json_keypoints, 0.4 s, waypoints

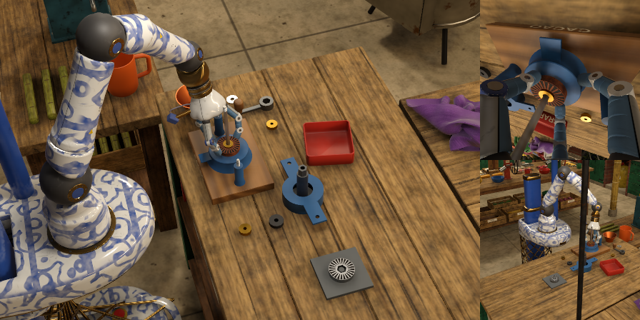R 437 148 867, 19 -27 -95, 46 87 -15, 59, tips 0 -39 146, 29 19 145, -33 19 146. Base. Camera 179 -1192 2295, 15 66 -74, 96 -27 -5
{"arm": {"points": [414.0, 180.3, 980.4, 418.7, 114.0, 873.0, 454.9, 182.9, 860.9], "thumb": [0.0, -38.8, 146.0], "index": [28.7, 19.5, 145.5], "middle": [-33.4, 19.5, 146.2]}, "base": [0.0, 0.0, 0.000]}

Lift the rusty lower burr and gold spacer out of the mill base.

{"arm": {"points": [420.6, 182.0, 984.1, 423.2, 121.4, 875.8, 458.2, 173.3, 866.2], "thumb": [0.0, -25.0, 142.4], "index": [18.4, 12.5, 142.4], "middle": [-20.5, 0.4, 139.2]}, "base": [0.0, 0.1, 0.000]}
